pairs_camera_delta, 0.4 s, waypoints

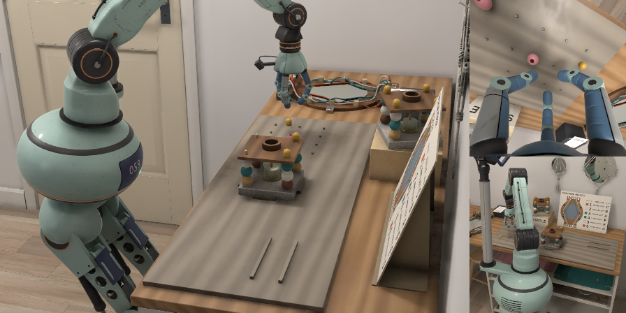R 163 -162 2091, 4 92 40, 40 -38 83, 38, tips 0 -27 147, 23 13 147, -24 13 146. Base. Camera 1640, -3 -91 -42

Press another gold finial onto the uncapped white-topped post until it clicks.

position x=+4 y=+4 z=+106 rotation rx=+1.5 ry=+13.3 rz=+6.9 grip=-1 index index_x=+0 index_y=+0 index_z=+0 middle middle_x=+0 middle_y=+0 middle_z=+0
